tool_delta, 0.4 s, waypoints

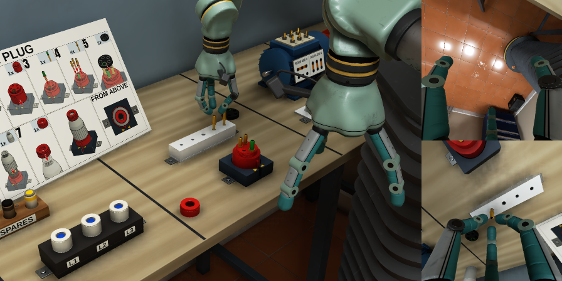R 19 632 1171, 0 100 0, -95 0 30, 17, tips 0 -17 147, 14 8 146, -14 8 146. L 168 424 589, 0 100 0, -7 0 100, 142, tips 0 82 147, 71 -41 147, -71 -41 147. Camera 729, 1 53 85, 100 -2 0

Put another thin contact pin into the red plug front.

R502500523500500500499i500500500m500500500 L500500500500500500500
